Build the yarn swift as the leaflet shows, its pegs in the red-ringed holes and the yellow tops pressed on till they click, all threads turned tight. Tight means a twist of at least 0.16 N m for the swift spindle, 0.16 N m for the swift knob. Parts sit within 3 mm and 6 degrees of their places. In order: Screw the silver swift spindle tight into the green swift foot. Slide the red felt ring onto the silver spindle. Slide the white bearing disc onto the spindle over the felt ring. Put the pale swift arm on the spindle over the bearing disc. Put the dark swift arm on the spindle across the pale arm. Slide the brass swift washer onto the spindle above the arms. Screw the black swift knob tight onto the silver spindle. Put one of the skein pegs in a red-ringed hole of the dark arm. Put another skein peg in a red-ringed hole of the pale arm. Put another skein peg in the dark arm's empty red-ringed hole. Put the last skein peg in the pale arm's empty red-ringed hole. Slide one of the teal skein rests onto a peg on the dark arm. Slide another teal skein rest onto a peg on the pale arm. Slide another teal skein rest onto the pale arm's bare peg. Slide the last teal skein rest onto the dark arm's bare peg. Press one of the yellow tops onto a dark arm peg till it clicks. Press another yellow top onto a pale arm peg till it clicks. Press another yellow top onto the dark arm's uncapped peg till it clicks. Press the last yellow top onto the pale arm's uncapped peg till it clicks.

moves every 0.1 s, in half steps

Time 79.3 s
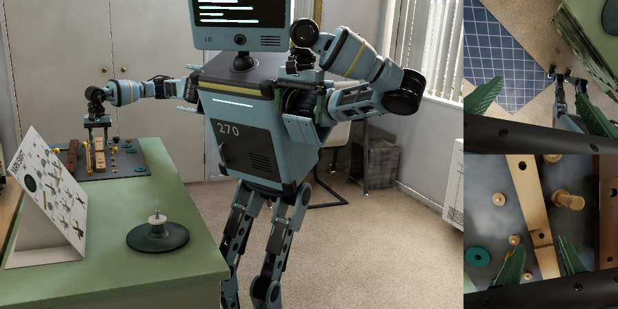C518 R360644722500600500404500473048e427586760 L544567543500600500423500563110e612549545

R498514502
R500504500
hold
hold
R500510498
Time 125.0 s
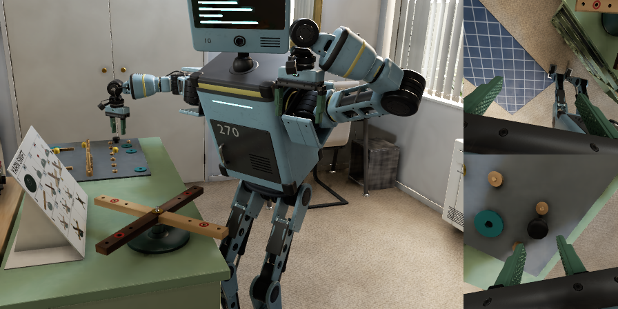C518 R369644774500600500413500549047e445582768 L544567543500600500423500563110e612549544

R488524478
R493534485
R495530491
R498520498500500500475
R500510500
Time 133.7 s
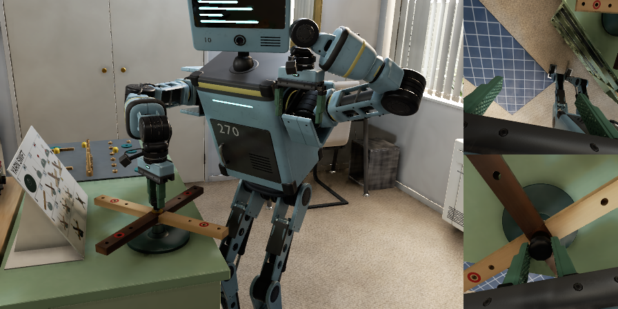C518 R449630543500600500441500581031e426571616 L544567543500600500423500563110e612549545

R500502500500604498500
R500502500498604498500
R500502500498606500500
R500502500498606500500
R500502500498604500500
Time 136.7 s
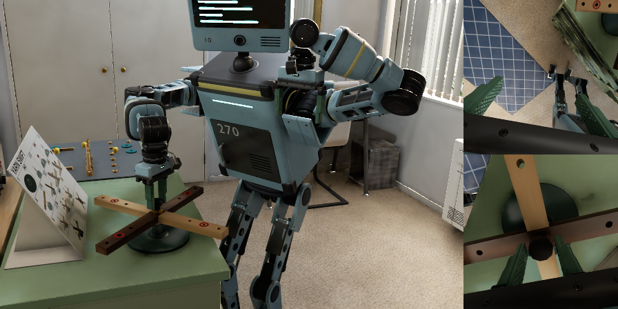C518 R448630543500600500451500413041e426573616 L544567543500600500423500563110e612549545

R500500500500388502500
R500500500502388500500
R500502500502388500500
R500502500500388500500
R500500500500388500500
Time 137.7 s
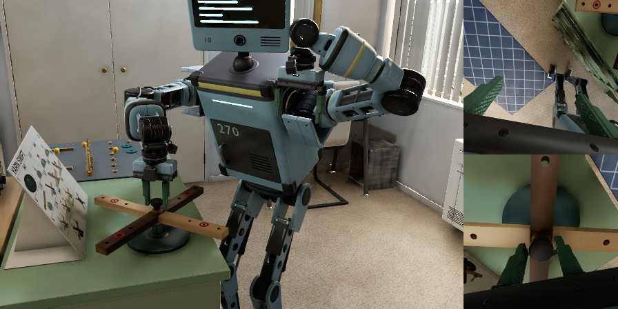C518 R448630543500600500598500480041e426574616 L544567543500600500423500563110e612549545

R500500500500492500500
hold
R500500500500500500480
hold
hold
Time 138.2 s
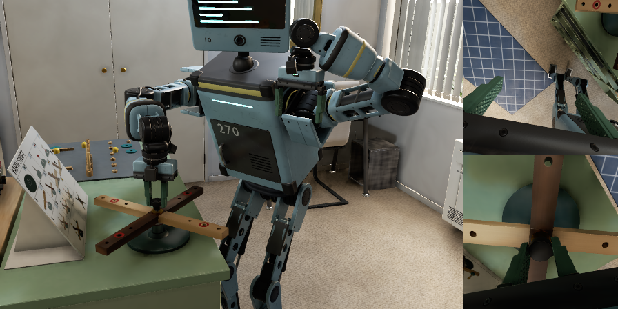C518 R449630543500600500598500482032e426574616 L544567543500600500423500563110e612549545

hold
R500500500500508500500
R500500500500544500500
R500500500498582500500
R500500500498602500500
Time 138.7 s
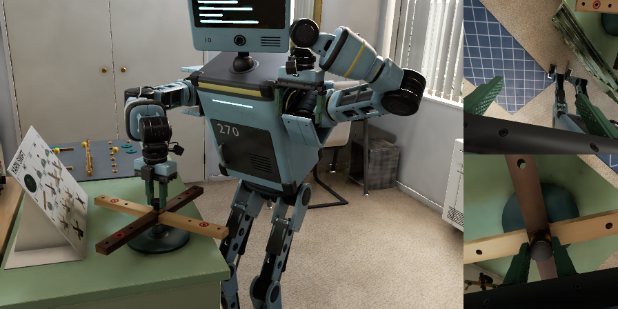C518 R449630543500600500583500444031e426574616 L544567543500600500423500563110e612549545

R500500500500604498500
R500500500498604498500
R500500500498604500500e498492502
R498500500498606500500
R498500500498606500500
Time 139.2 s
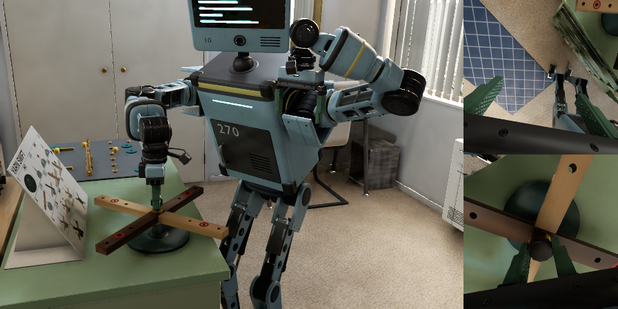C518 R449630543500600501510501401031e426573616 L544567543500600500423500563110e612549545

R498500500498604500500
R498500500498604500500
R498500500498606500500
R498500500498606500500
R498500500498606500500
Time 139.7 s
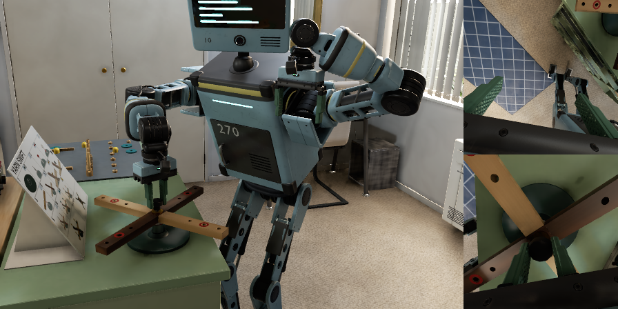C518 R449631543501600501418501443031e427573616 L544567543500600500423500563110e612549545

R500500500498604502500
R500500500498604502500
R500500502498606500500
R500500502500606500500
R500500500500606500500
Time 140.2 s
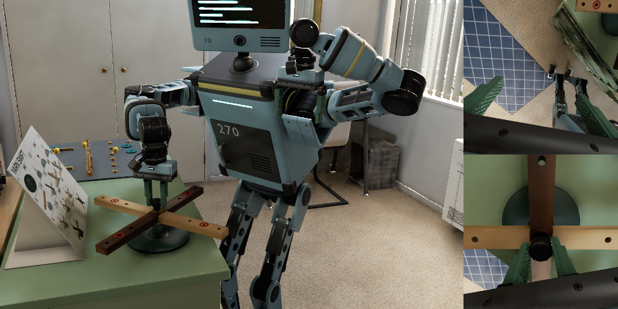C518 R449631543500600500404500527031e426572616 L544567542500600500423500563110e612549545

R500500500500604500500
R500500500500604500500e505490497
R500500500500604500500
R500500500500606500500
R500500500500606500500
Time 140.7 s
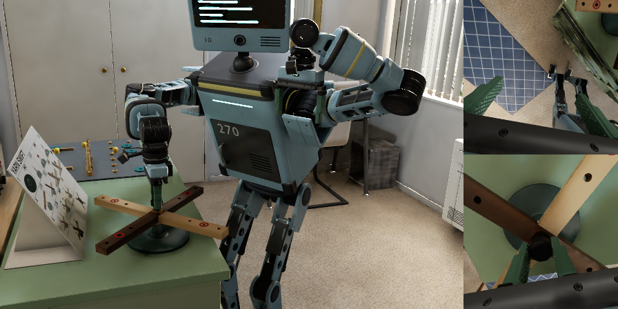C518 R448631543500600500478500597031e427571616 L544567543500600500423500563110e612549545

R500500500500604498500
R500500500498604498500
R500500500498606500500
R500500500500606500500
R500500500498598500500
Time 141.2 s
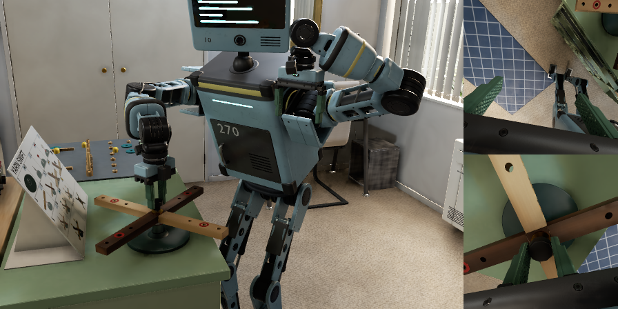C518 R449631543500600500560500580031e427570616 L544567543500600500423500563110e612549545

R500500500498562500500
hold
R500500500500504500500
hold
hold
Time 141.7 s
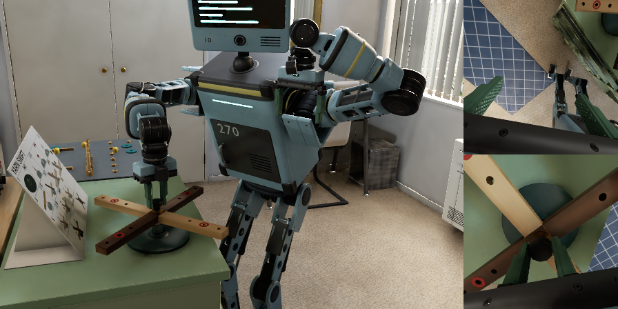C518 R449631543500600500580500560031e427569616 L544567543500600500423500563110e612549545

R500500500500464500510
R500500500500428500500
R500500500500406502500
R500500500500394502500
R500500500500388500500
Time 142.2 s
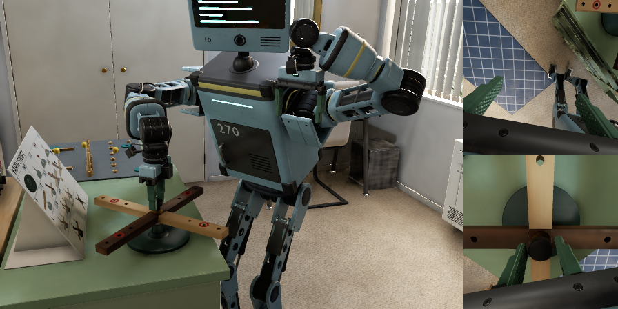C518 R449631543500600500528500596041e426570616 L544567543500600500423500563110e612549545

R500502500500388500500
R500502500500388500500
R500500500500388502500
R500500500500388502500
R500500500502388500500
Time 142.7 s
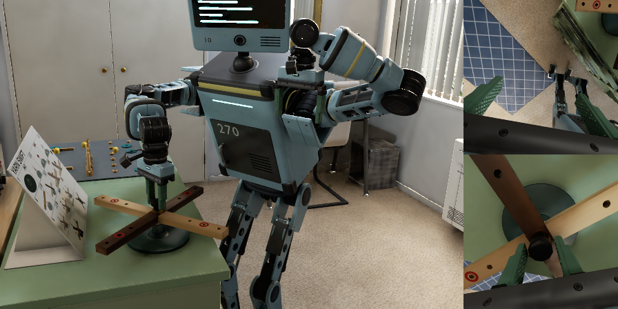C518 R449631543500600500424500565041e426572616 L544567543500600500423500563110e612549545

R500500500502388500500
R500500498500388500500
R500500500500388500500
R500500500500388500500
R500500500500386502500
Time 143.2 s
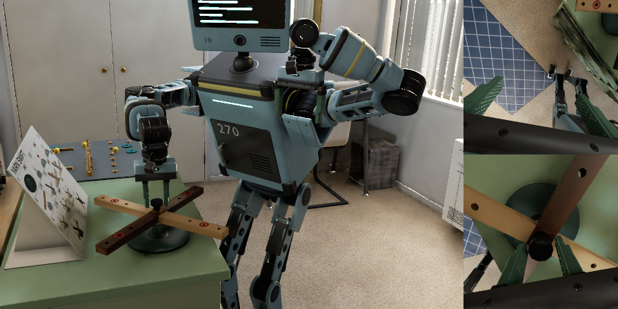C518 R449631543500600500405500467041e426573616 L544567543500600500423500563110e612549545

R500500500500388502500
R500500500500388500500
R500500500500388500500
R500500500500388500500
R500500500502388500500
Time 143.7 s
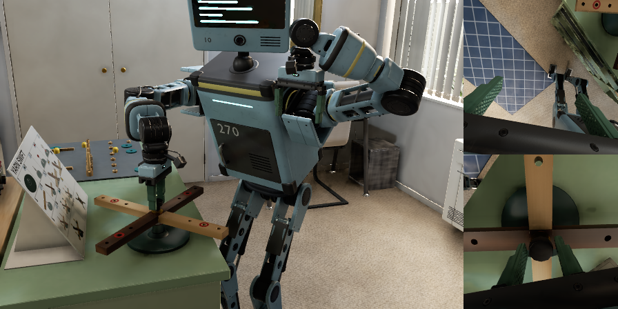C518 R449631543500600500480500402041e426573616 L544567543500600500423500563110e612549545

R498500500502388502500
R500500500500386502500
R500500500500388500500
R500500500502388500500
R500500500502388500500
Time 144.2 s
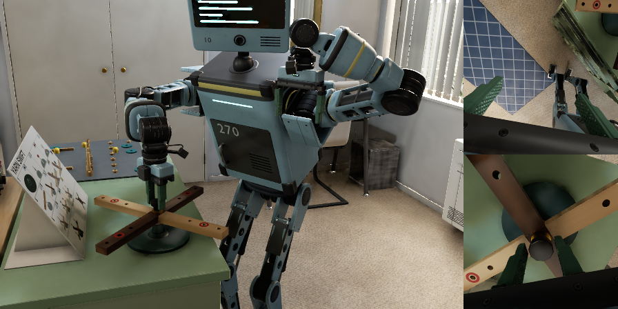C518 R448631543500600500575500434041e426574616 L544567543500600500423500563110e612549545

R502500500500392500500
R500500500500418500500
R500500500500448500500
R500500500500474500500
hold
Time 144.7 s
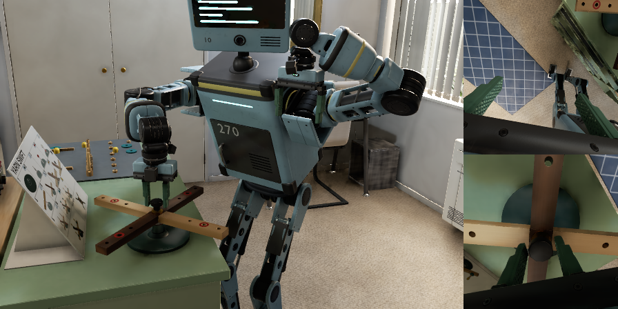C518 R449631543500600500598500482041e426574616 L544567543500600500423500563110e612549545

hold
R500500500500502500480
hold
hold
hold
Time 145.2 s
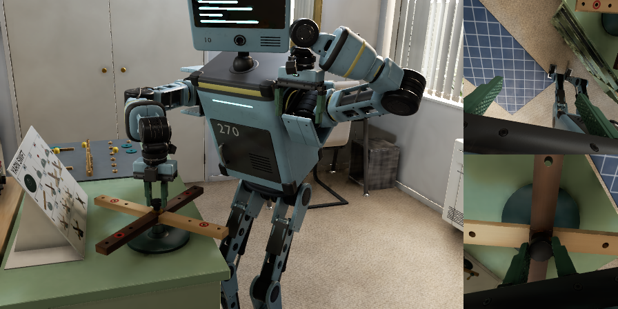C518 R449631543500600500598500482032e426574616 L544567543500600500423500563110e612549545

R500500500500506500500
R500500500500542500500
R500500500500582500500
R500500500500602500500
R500500500500604500500
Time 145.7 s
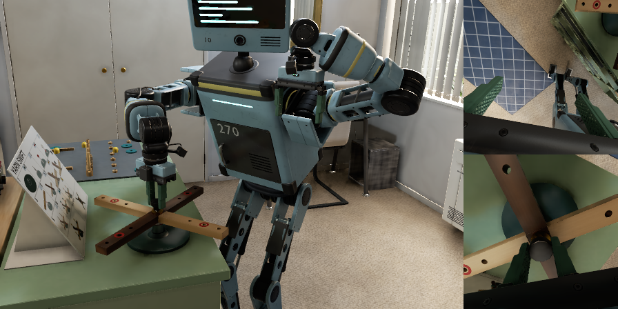C518 R449631543500600500571500430031e426574616 L544567543500600500423500563110e612549545

R500500500498606500500e498492502
R500500500498606500500
R498500500498606500500
R498500500498604500500
R498500500498606500500
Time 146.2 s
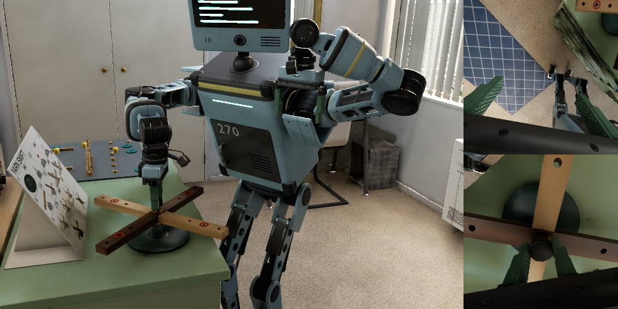C518 R449631543500600501482501402031e427573616 L544567543500600500423500563110e612549545

R500500500498606500500
R500500500498604500500
R500500500498604500500
R498500500498606500500
R498500500498606500500
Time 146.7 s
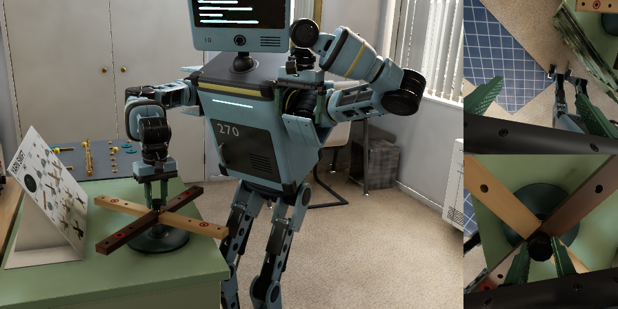C518 R449631543500600501408501460031e427573616 L544567543500600500423500563110e612549545

R500500500498606500500
R500500500498606500500
R500500500500604500500e502490498
R500500500500604500500
R500500500500604500500
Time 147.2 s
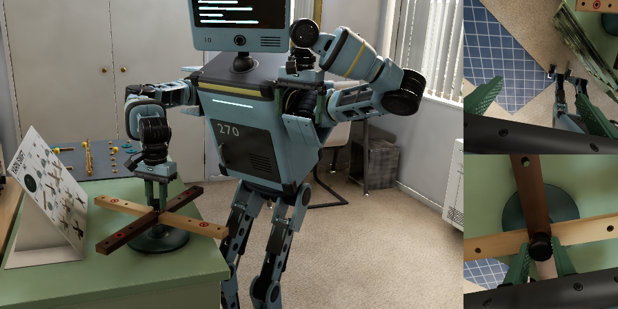C518 R449631543500600500415500553031e426571616 L544567543500600500423500563110e612549545

R500500500500606500500
R500500500500606500500
R500500500498604500500
R500500500498604500500
R500500500498606500500
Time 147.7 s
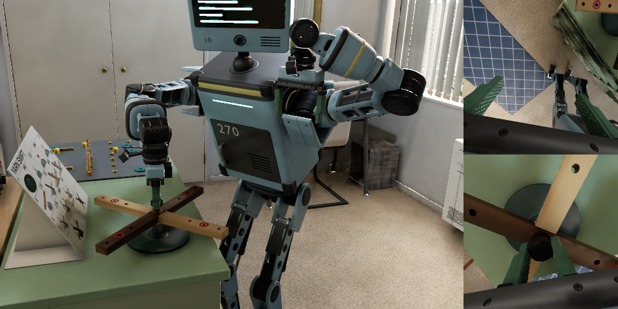C518 R449631543500600500496500600031e427571616 L544567543500600500423500563110e612549545

R500500500498606500500
R500500500498606500500
R500500500498604500500
R500500500498598500500
R500500500498562500500
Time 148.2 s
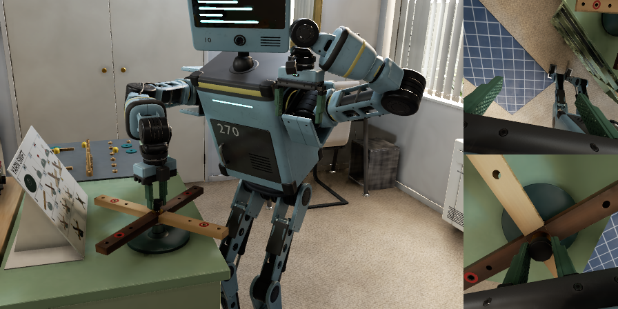C518 R449631543500600501577500564031e427570616 L544567543500600500423500563110e612549545

R500500500498522500500
hold
hold
R500500500500466500511
R500500500500430502500
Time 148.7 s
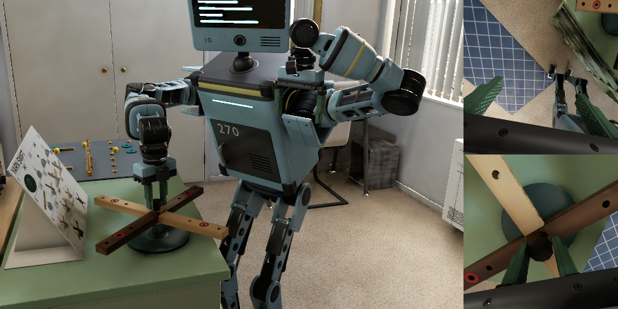C518 R449631543500600501573499568034e427570616 L544567543500600500423500563110e612549545

R500500500500406502500
R500500500500394500500
R500500500500388500500
R500500500500388500500
R500500500500388500500
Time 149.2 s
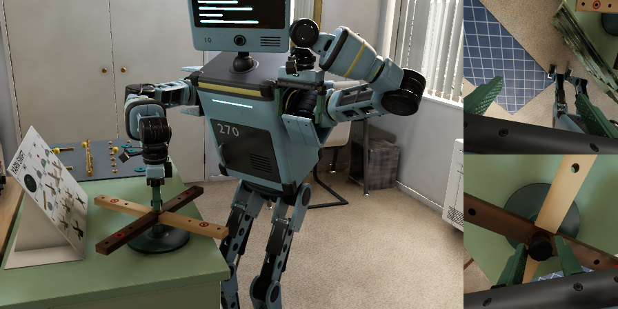C518 R449631543500600500486500599042e426571616 L544567543500600500423500563110e612549545

R498500500500388502500
R500500500500388502500
R500500500500388500500
R500500500500388500500
R498500500500388500500
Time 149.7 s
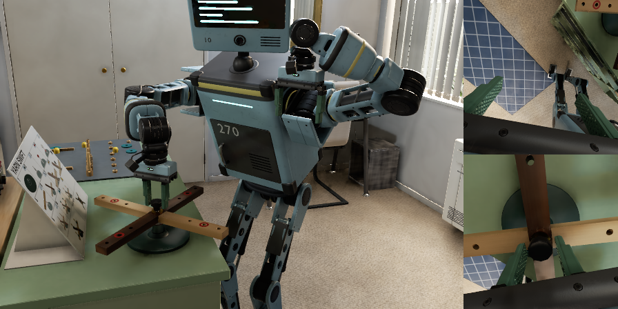C518 R449631543500600500404500529042e426572616 L544567543500600500423500563110e612549545

R500500500500388502500
R500500498500388502500
R500500500502386500500
R500502500502388500500
R502502500500388500500
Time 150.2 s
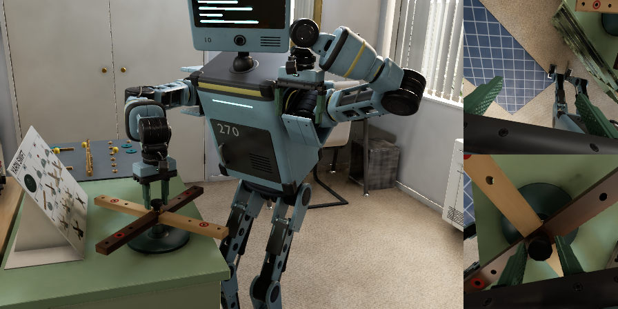C518 R448631543500600500427500432042e426573616 L544567543500600500423500563110e612549545

R502500500500388500500
R500498500500388500500
R500500500500388502500
R498500500500388502500
R498500500500388500500
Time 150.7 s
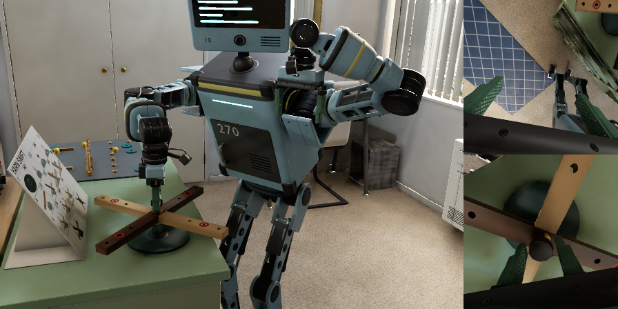C518 R448631543500600500522500402042e426574616 L544567543500600500423500563110e612549545

R500500500502388500500
R500500500502388502500
R500500500500388502500
R500500500500394500500
R500500500500418500500
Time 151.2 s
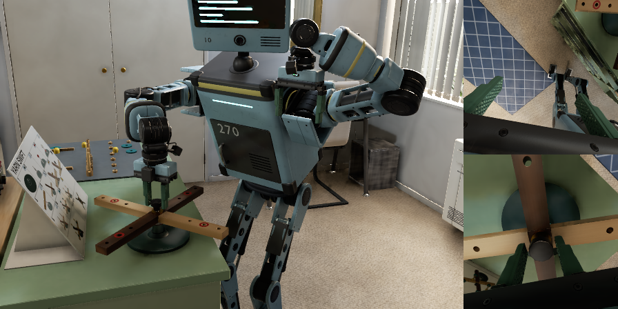C518 R448631543500600500594500465042e426574616 L544567543500600500423500563110e612549545

R500500500500448500500
R500500500500474500500
hold
hold
R500500500500502500479
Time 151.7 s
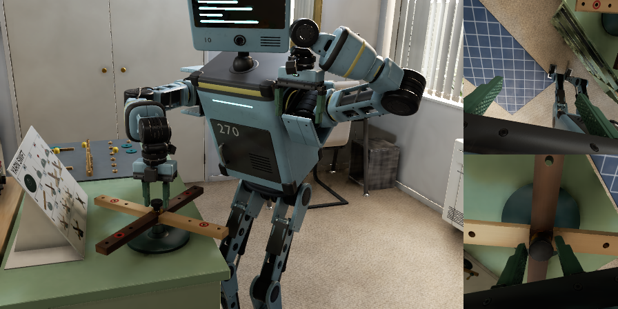C518 R448631543500600500598500482042e426574616 L544567543500600500423500563110e612549545

hold
hold
hold
R500500500500506500500
R500500500500542500500
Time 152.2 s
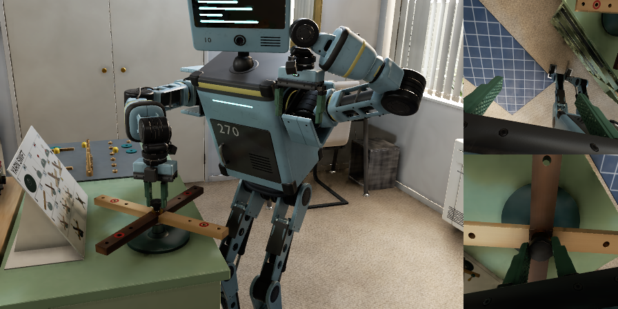C518 R449631543500600500598500480031e426574616 L544567543500600500423500563110e612549545

R500500500500582500500
R500500500500602500500
R500500500500606498500e500492502
R500500500500606498500
R500500500500604500500
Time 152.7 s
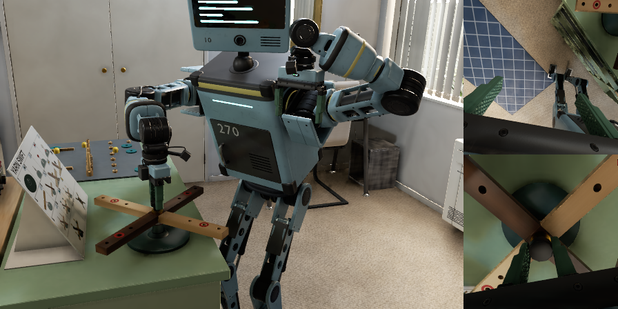C518 R449631543500600500539500408031e426573616 L544567543500600500423500563110e612549545

R500500500498604500500
R500500500498606500500
R500500500498606500500
R500500500498606500500
R500500500498604500500
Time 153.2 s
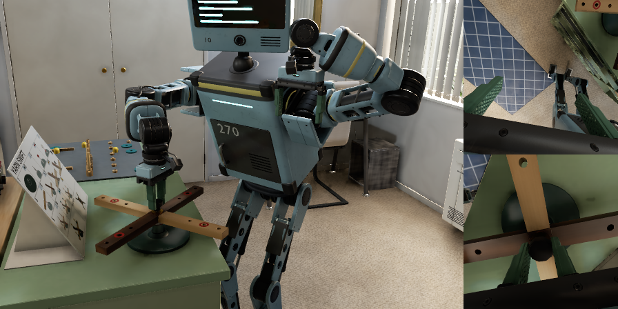C518 R449631543500600501445500416031e427573616 L544567543500600500423500563110e612549545

R500500500498604500500
R500500500498604500500
R500500500498606500500
R500500500498606500500
R500500500498606500500
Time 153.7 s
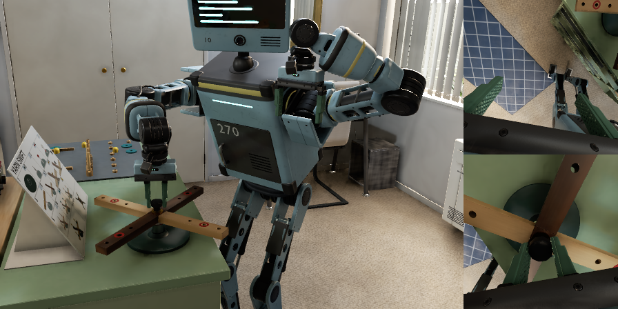C518 R449631543500600500400500498031e426573616 L544567543500600500423500563110e612549545

R500500500500606500500
R500500500500606500500
R500500500500604500500
R500500500500606500500
R500500500498606500500e500490500
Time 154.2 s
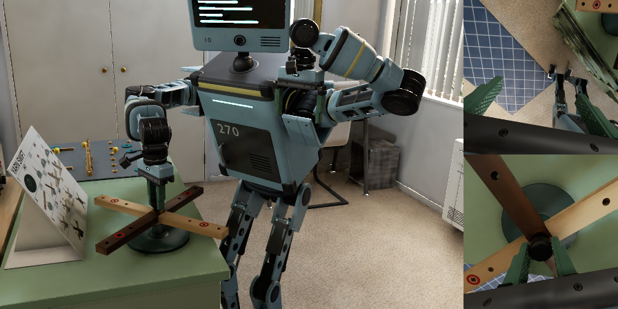C518 R449631543500600500442500582031e427572616 L544567543500600500423500563110e612549545

R500500500498606500500
R500500500498606500500
R500500500498606500500
R500500500498604500500
R500500500498604500500
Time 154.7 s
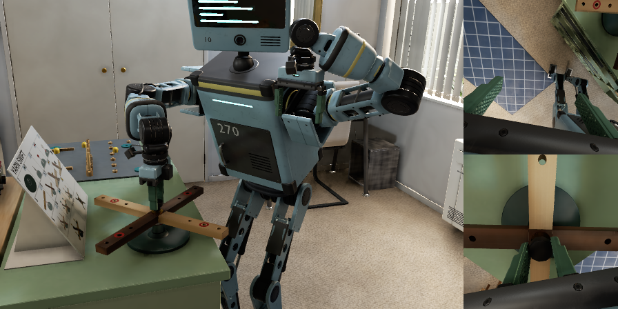C518 R449631543500600501525499597031e427571616 L544567543500600500423500563110e612549545

R500500500498606500500
R500500500498598500500
R500500500498562500500
hold
R500500500498504500500
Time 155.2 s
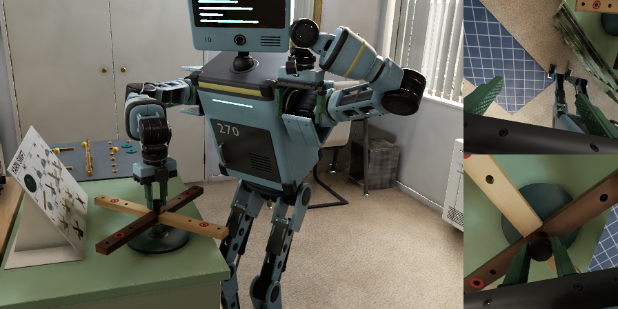C518 R449631543500600501579500561031e427570616 L544567543500600500423500563110e612549545

hold
hold
R500500500500466502511
R500500500500428502500
R500500500500404500500
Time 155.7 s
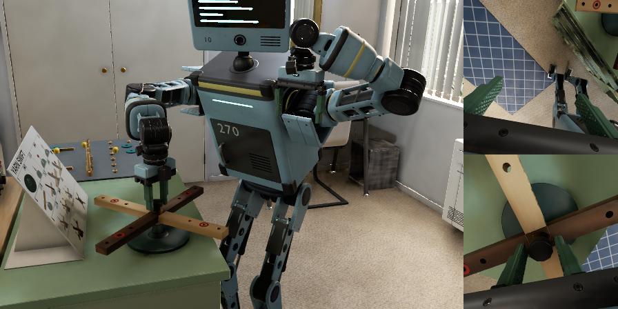C518 R449631543500600500555500584042e427570616 L544567543500600500423500563110e612549545

R500500500500394500500
R498500500500390502500
R500500500500388502500
R500500500500388500500
R500500500500388500500
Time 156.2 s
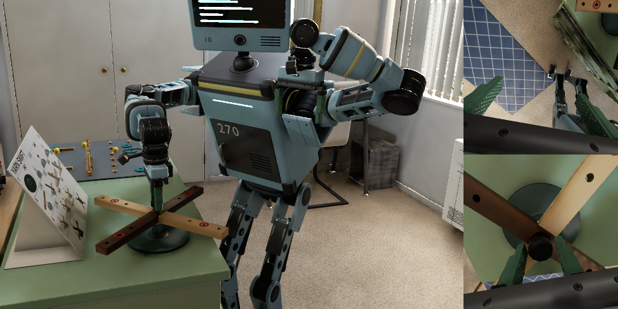C518 R449631543500600500457500590042e426572616 L544567543500600500423500563110e612549545

R500500500500388500500
R500500500500388502500
R500500500500388502500
R500500500502388500500
R500500500502388500500
